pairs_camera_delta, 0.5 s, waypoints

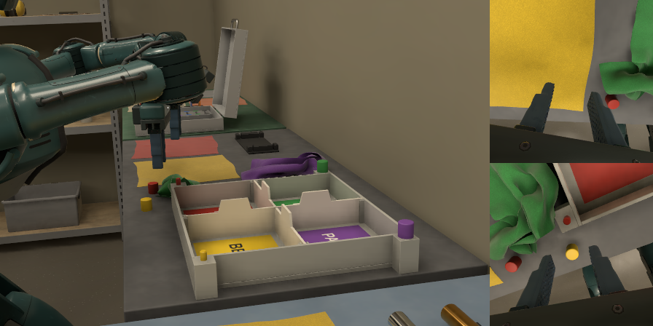R -176 -7 1204, 3 97 25, 3 25 -97, 43. L -167 -74 1418, 2 97 25, 2 25 -97, 42. Base. Camera 401, -4 -97 -25

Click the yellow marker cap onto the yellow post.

R: position x=+0 y=+0 z=+0 | L: position x=+0 y=+0 z=+0 rotation rx=+0.1 ry=+0.2 rz=-0.4 grip=+1 | base forward=-41 left=+12 turn_left=+0.0
